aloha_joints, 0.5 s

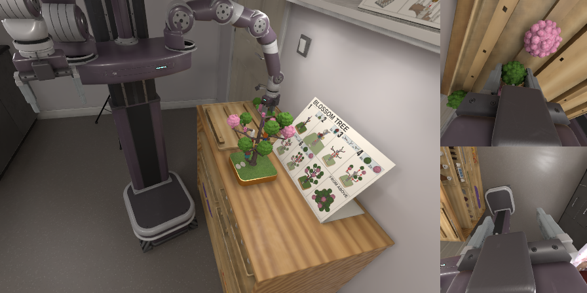R joints 15 -2 24 122 0 36 -15, 323 -256 386, 0 0 -100, 0 -100 0, 94. L joints 73 79 16 61 0 24 -64, 197 625 41, 0 0 -100, 16 -99 0, 49. Torso joints 890. Base. Camera 972 -174 701, -64 42 -65, 50 86 6
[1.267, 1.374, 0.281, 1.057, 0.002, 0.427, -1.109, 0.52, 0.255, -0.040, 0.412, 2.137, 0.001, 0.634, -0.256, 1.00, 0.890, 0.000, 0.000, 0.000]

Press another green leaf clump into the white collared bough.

[1.160, 1.140, 0.350, 1.266, -0.003, 0.392, -0.992, 0.42, 0.256, -0.039, 0.412, 2.136, 0.001, 0.634, -0.257, 1.00, 0.890, 0.000, 0.000, 0.000]
